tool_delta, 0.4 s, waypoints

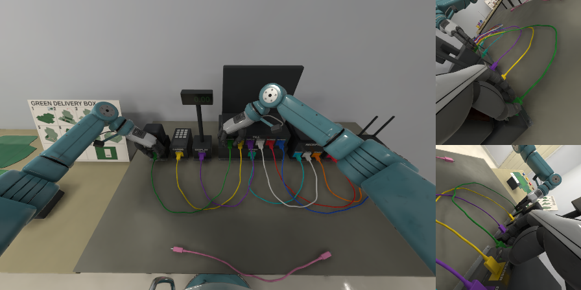R 51 397 399, -5 99 11, -99 -4 -9, 19, tips 18 32 123, 22 67 125, 4 66 125. L -270 467 400, 2 100 9, -100 1 9, 20, tips 19 -30 124, 21 -66 126, 5 -65 125. Base. Head 0 46. Camera 519, 0 72 70, 100 0 0

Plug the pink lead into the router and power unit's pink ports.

R536506480502501520502t498497501i500498500m500499500 L536498472499501474501t497501500i500501499m499500500 E500500
